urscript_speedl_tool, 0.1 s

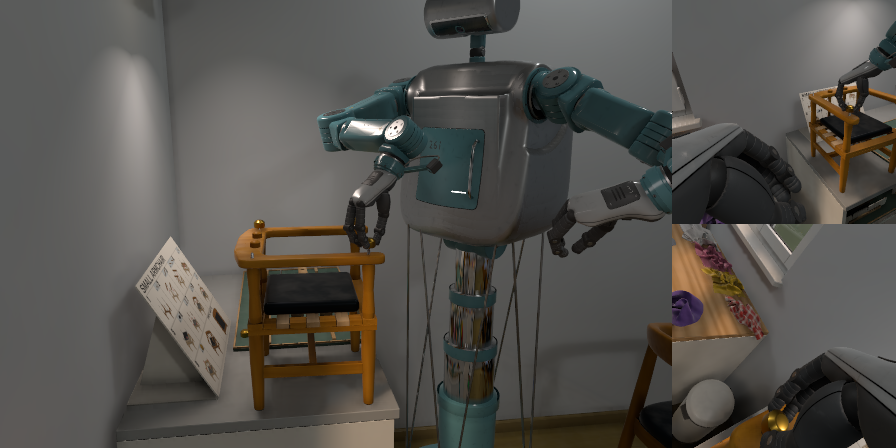R 64 271 1057, 0 100 0, -83 0 -56, 17, tips 14 31 125, 24 62 125, 6 64 125. L 344 213 786, -10 80 60, 100 6 7, 8, tips 15 -35 124, 24 -58 125, 6 -59 125. Base. Camera 1387, 0 22 98, 100 1 0

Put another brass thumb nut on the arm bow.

speedl(in_tool([0.000, 0.000, 0.000, 0.00, 0.00, 0.00]), a=5) # right
rq_move(248) # right
set_thumb([0.000, 0.000, 0.000]) # right
set_index([0.000, 0.000, 0.000]) # right
set_middle([0.000, 0.000, 0.000]) # right
speedl(in_tool([0.000, 0.000, 0.000, 0.00, 0.00, 0.00]), a=5) # left
rq_move(233) # left
set_thumb([0.000, 0.000, 0.000]) # left
set_index([0.000, 0.000, 0.000]) # left
set_middle([0.000, 0.000, 0.000]) # left
set_base([0.000, 0.000, 0.00])
